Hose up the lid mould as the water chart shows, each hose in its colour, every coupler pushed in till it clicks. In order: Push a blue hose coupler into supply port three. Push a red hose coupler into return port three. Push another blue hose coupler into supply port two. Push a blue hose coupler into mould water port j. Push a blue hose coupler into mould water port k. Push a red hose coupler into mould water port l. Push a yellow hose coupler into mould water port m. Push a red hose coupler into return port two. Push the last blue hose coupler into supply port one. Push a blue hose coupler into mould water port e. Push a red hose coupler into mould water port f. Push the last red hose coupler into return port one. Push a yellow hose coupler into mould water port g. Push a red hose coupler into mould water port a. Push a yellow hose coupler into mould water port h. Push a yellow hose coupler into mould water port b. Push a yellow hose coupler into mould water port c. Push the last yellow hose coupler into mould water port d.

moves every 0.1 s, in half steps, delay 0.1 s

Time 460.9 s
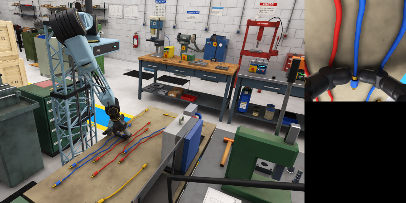C523 R464688524513594532411496546007t500482657i530621660m500513660r470624657e419517472

Rm500495500
Rt500504501m500495500
Rt500500499i500503497m500497499
Rt500504498i500501499m500492495r500498502
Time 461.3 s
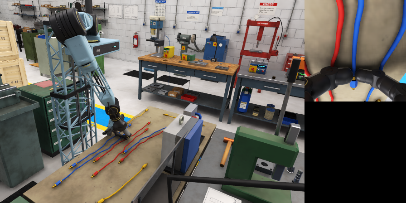C523 R464688524512594532411496546001t500485658i530621660m500509661r470624657e419517472

Rt500508496i500497503m500486492r500494505
R497506503t500509496i500493505m500485491r500492507
Ri500492506r500492507
Ri500492506r500492506
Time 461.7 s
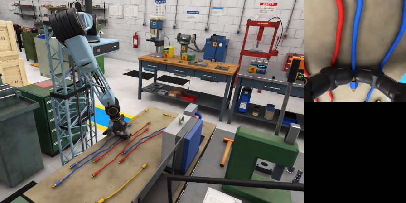C523 R464688525512594532411496546000t500484657i530618663m500508660r470620661e419517472

Ri500492505r500492506
Ri500492505r500493505
Rr500493505
R504496519i500493504r500496503e496506499
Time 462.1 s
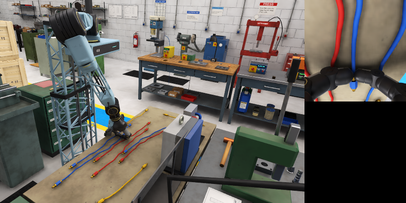C523 R464688525512594532411496546000t500484657i530608670m500508660r470611668e419517472

R514482538502502502500e496502499
R524470557502510502500i500493504e480510498
R528460566501518504500t500506497i500495503m500490494e448522493
R533452573501524504500t500505498i500496502m500492496e432540491
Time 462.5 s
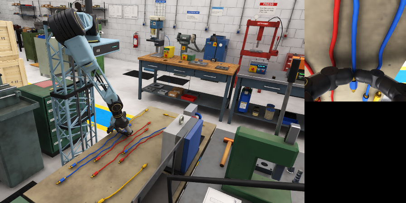C523 R467684532512594532413494549000t500485658i530602673m500508661r470607671e416518471

R540448579503532505500e435552496
R545452582503536507500m500492495r500501499e447570500
R546454578503536507500t500506497i500499500m500490494e458574503
R545456574503536505500t500507496i500499500m500488493
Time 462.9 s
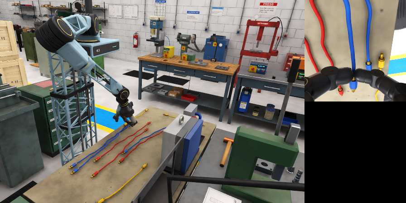C523 R475674548515594530427490567000t500485658i530598675m500508661r470607671e403529470

R544460571503538505500t500508496i500498500m500487492
R542464571505538505500t500509495i500498501m500486491e495580513
R542464569505538505500m500485490e502584517
R546466561505536505500t500510494e514582520
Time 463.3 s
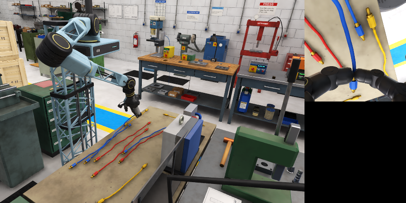C523 R485665564519594527449486585000t500485658i530596676m500508661r470603673e400545472

R553468557505536503500
R561470546505538503500
R570472534505538503500t500509495m500484490
R576478517505536503500e554534516
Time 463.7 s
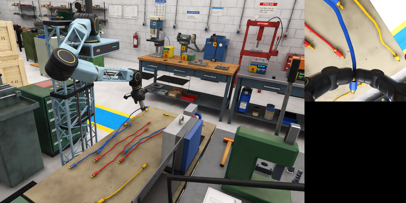C523 R497658576523594524476481595000t500486658i530595676m500508661r470603673e406562476

R580484497505536503500e567494505
R582490479507536504500e559480501
R583494467508536502500
R581498457506536499500e532488503
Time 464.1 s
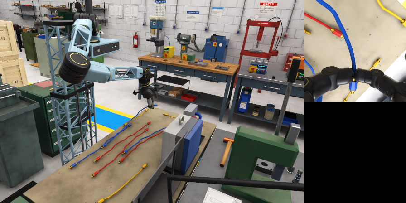C523 R514654576527594521504477597000t500486658i530595676m500508661r470603673e419563478

R585502451506536499500e536482502
R590508446506536499500e529500507
R590512446506534499500e538492506
R581518448504530499500e544482506
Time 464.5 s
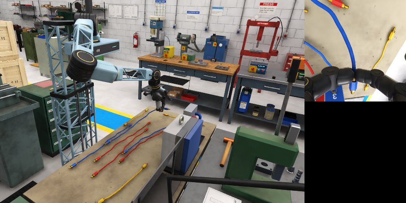C523 R534654566532593518530472591000t500486658i530595676m500507661r470603673e427562479

R574522455504522499500e537498510
R561526466502514498500e526514512
R545526473t500510494e529500508
R526518483e524486503
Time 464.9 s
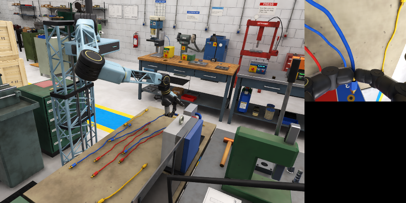C523 R550659556534593515546469583000t500485658i530595677m500508661r470603673e435561481

R510506492
R500500500
Rt500507496i500499500m500488493
Rt500505497m500492495r500504497
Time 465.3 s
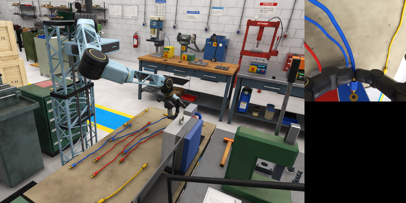C523 R553661554535593515546469583000t500486658i530595677m500508661r470603673e439559482

hold
R505500497
R513500495500498500500m500491495
R518498492r500506496
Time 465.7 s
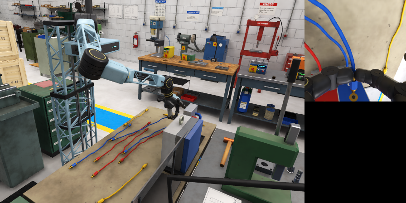C523 R554661554535592515546469583000t500485659i530594677m500508661r470601674e439559482

R518498492502498502500
R514500491
R512502494500498500500
R509504498
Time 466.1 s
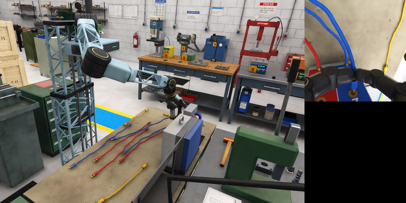C523 R557661552534593516545469584000t500485659i530594677m500508661r470602674e442557482

R507504497
R507504497i500501500e502506502
R507504497e502506502
R507502497e503504503
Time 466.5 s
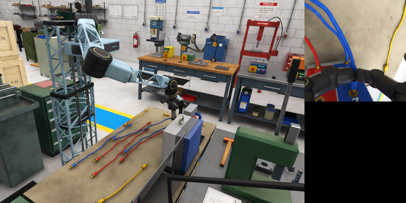C523 R559662551534593516545469584000t500485659i530594677m500508661r470602674e443557483

R507500497e503502503
R505498497
Rt500506496m500490494r500506496
Rt500507496m500488493
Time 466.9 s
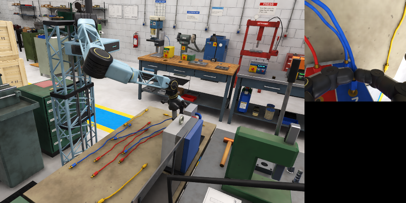C523 R560662551534593516544469584000t500485659i530595676m500508661r470602674e444558483

Rt500508495m500487492
Rt500509495m500485491
R505500497t500510494m500484490
R507500495500498500500
R510498492500494500500
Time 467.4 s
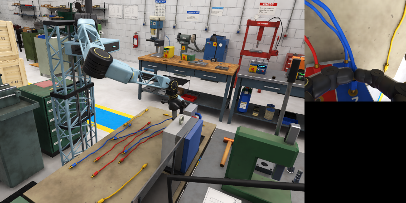C523 R560662551534593516544469584000t500485659i530595677m500508661r470603673e444558484

R512498490500494500500
R512498492500494500500
R514498493
R517498489500498500500
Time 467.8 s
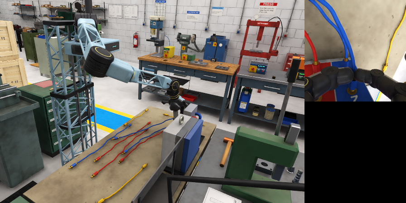C523 R561662550533593518541469586000t500485659i530595677m500508661r470603673e445556484

R519498488
R521498486
R519500488e507504504
R519500488
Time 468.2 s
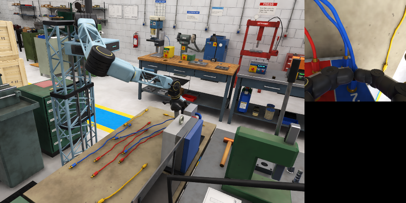C523 R563662550532593518540469586000t500485659i530595677m500508661r470603673e446556484

R519500488
hold
hold
R510500494
R500500500
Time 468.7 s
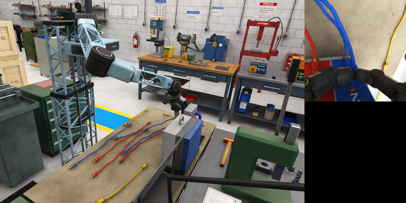C523 R563662550533593518540469586000t500485659i530595677m500508661r470603673e446556484

R500500500t500506496i500508496m500490493r500510494
Rt500498498i500520488m500503497r500517488
Rt500493499i500521487m500512499r500515489
Rt500492500i500516489m500513500r500516487
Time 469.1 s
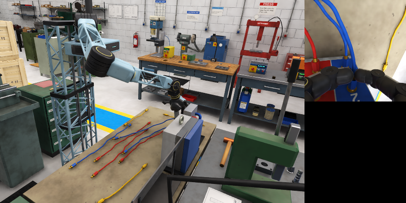C523 R563662550533593518540469586002t500484658i530606670m500509659r470612667e446556484

Rt500492500i500514490m500512501
R500500502t500496500i500510492m500505500
Rm500501500
R498496502
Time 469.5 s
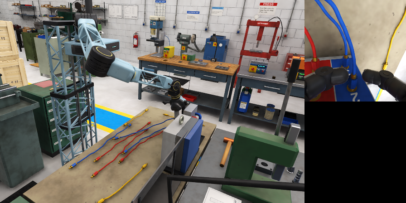C523 R563662550533593518540469586021t500477657i530623658m500521660r470624657e446556484

R487476505e489492493
R474454508498502500500e479478485
R452450504498514500500e462478479
R435458496498526502500e446488478
